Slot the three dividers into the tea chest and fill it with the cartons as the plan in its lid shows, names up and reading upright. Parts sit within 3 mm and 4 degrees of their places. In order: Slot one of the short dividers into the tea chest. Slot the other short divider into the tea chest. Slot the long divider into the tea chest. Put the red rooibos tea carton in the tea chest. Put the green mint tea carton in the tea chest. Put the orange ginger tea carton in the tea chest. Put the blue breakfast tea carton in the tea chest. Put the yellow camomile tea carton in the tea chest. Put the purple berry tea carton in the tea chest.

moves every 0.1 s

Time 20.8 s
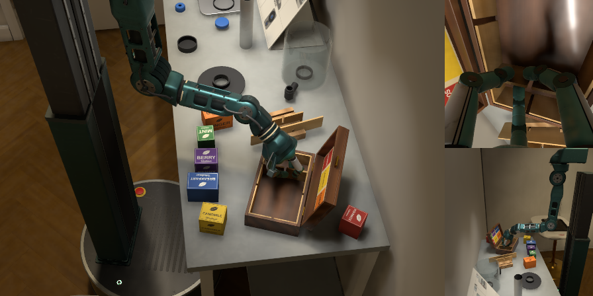C553 R541852498533594497433526569017t500484652i514508652m484509653e448785527

hold
hold
R500493500
R500485502499499500500
R500479507498497499500
R501475514498494498500
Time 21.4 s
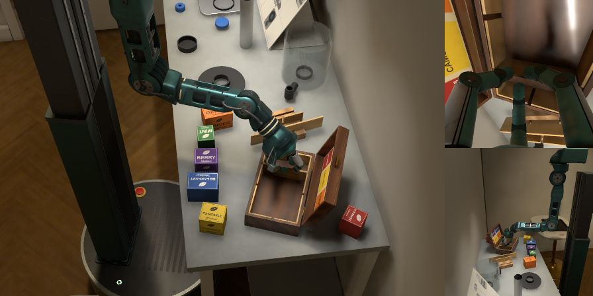C553 R541846499534594496432528567017t500483652i514508653m485509653e446785527

R502476529498489497500
R503479544498485497500
R503485554498483498500
R503491557499481499500
R502497556500481500500
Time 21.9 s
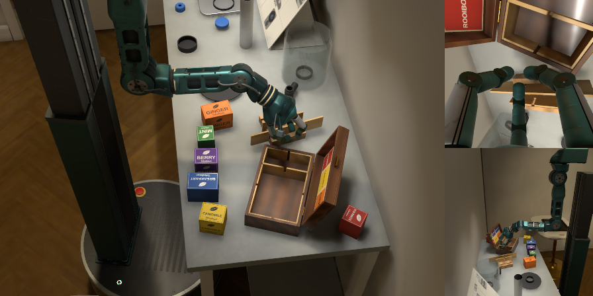C553 R543836523538592502417533545017t500483652i514508653m485509653e440785527

R501502553500482501500
R501508543500486502500
R500512533500489503500
R500511522500492502500
R500508514500495502500
